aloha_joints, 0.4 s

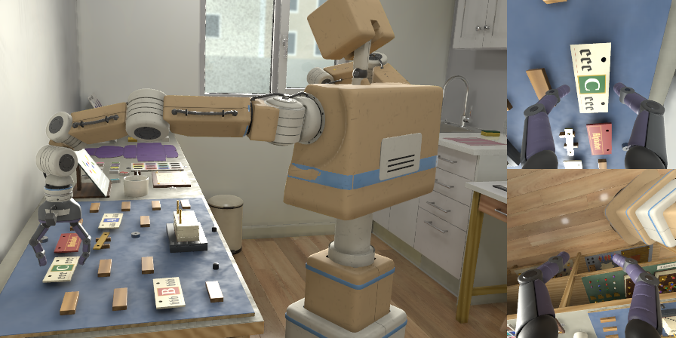R joints 121 34 -117 110 -73 20 28, 377 -260 151, 0 0 -100, -71 70 0, 68, tips 0 -43 146, 0 42 147. L joints 101 59 -134 40 -68 30 -49, 350 663 45, 0 0 -100, 55 83 0, 68, tips 0 43 146, 0 -42 147. Torso joints 490. Base. Camera -708 1072 518, 70 -68 -22, -69 -73 3
[1.759, 1.029, -2.346, 0.695, -1.195, 0.529, -0.848, 0.54, 0.000, 0.043, 0.146, 0.000, -0.042, 0.147, 2.116, 0.595, -2.042, 1.927, -1.272, 0.343, 0.487, 0.54, 0.000, -0.043, 0.146, 0.000, 0.042, 0.147, 0.490, 0.000, 0.000, 0.000]

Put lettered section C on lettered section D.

[1.649, 1.010, -2.258, 0.625, -1.178, 0.523, -0.871, 0.49, 0.000, 0.040, 0.146, 0.000, -0.036, 0.146, 2.114, 0.595, -2.042, 1.928, -1.271, 0.342, 0.487, 0.55, 0.000, -0.044, 0.146, 0.000, 0.043, 0.147, 0.491, 0.000, 0.000, 0.000]
